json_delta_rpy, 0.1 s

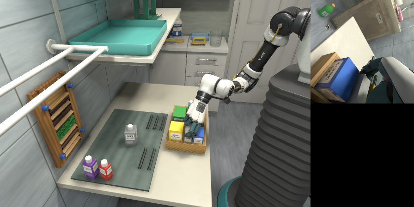R 429 -311 97, 25 -35 -90, 80 60 -1, 63, tips 15 6 124, 24 83 125, 7 84 126, -10 43 56, -22 42 51. Base. Camera 1009 141 696, -55 -64 -54, -75 66 -2

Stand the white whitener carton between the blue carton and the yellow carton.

{"arm": {"grip": 0.71, "thumb": {"thumb_x": 0.0, "thumb_y": -2.8, "thumb_z": 0.0}, "index": {"index_x": -0.1, "index_y": 2.4, "index_z": 0.1}, "middle": {"middle_x": 0.4, "middle_y": 2.4, "middle_z": 0.2}}}
